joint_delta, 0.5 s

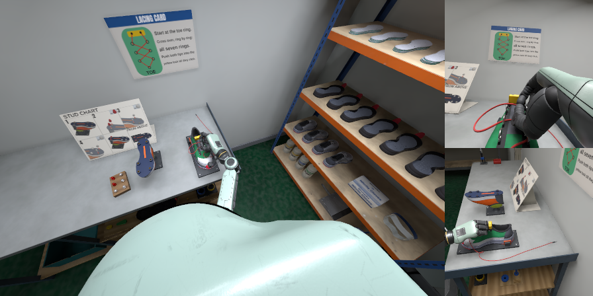R joints 39 4 92 79 -47 -47, 644 -188 118, 71 41 -57, 70 -34 63, 0, tips 23 48 128, 25 65 130, 8 52 85, -13 49 76. Torso joints 712. Base. Camera 93 -35 822, 51 -28 -81, -48 -88 0

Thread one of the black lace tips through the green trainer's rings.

R500498501502498498500t499503499i500498499m500500500r500500500 B500500500
